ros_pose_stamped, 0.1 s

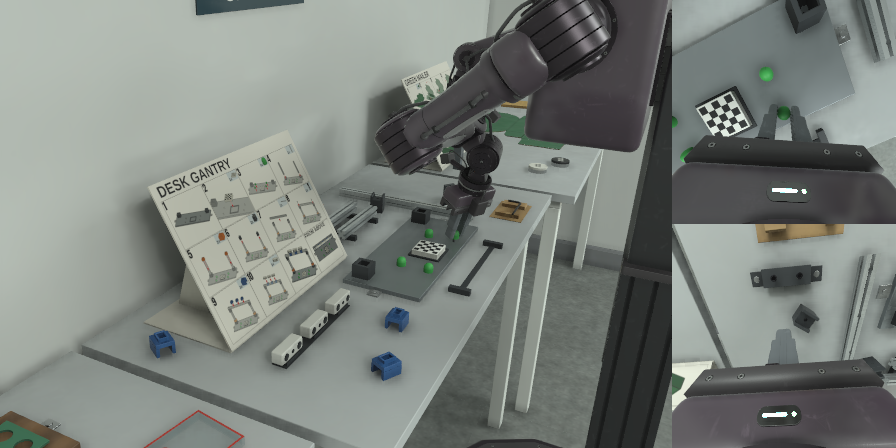R 401 -474 871, 0 0 -100, -1 100 0, 0. L 300 -158 818, 26 -15 -95, -50 -87 0, 19. Base. Camera -75 1174 1399, 42 -82 -39, -89 -46 2
right_pose: {position: {x: 0.4009, y: -0.4741, z: 0.8714}, orientation: {x: -0.003, y: 1.000, z: 0.001, w: 0.002}}
right_gripper: {position: 0.0000}
left_pose: {position: {x: 0.3000, y: -0.1576, z: 0.8176}, orientation: {x: 0.955, y: -0.253, z: 0.149, w: 0.040}}
left_gripper: {position: 0.0186}
base: {forward: 0.0000, left: 0.0000, turn_left: 0.000}

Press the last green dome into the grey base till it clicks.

right_pose: {position: {x: 0.4008, y: -0.4740, z: 0.8714}, orientation: {x: -0.003, y: 1.000, z: 0.001, w: 0.002}}
left_pose: {position: {x: 0.3000, y: -0.1580, z: 0.8139}, orientation: {x: 0.955, y: -0.254, z: 0.149, w: 0.040}}
left_gripper: {position: 0.0000}
base: {forward: 0.0000, left: -0.0001, turn_left: 0.000}
